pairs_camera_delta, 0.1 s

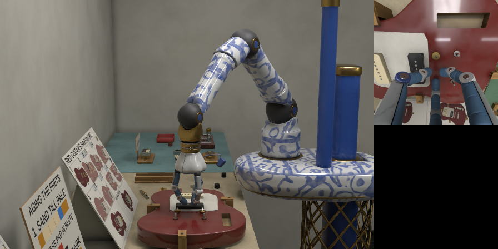R 12 223 1560, 0 98 19, -51 16 -84, 18, tips 0 -17 146, 14 9 146, -15 9 147. Base. Camera 600, -1 -98 -19

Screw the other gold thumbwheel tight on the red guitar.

position x=-6 y=+0 z=+0 rotation rx=-0.2 ry=-28.5 rz=-5.4 index index_x=+0 index_y=+0 index_z=+0 middle middle_x=+0 middle_y=+0 middle_z=+0 | base forward=+0 left=+0 turn_left=+0.0
